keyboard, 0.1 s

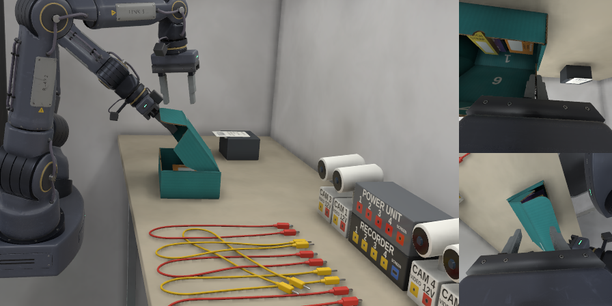R -114 221 1373, 13 98 12, -98 11 18, 59. L -142 331 1520, 74 66 11, -16 1 99, 2. Base. Camera 466, 2 25 97, 100 -7 0

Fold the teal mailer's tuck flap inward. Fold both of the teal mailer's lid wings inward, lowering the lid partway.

R> f3 w23 k2 q4 j2 z4 L> x2
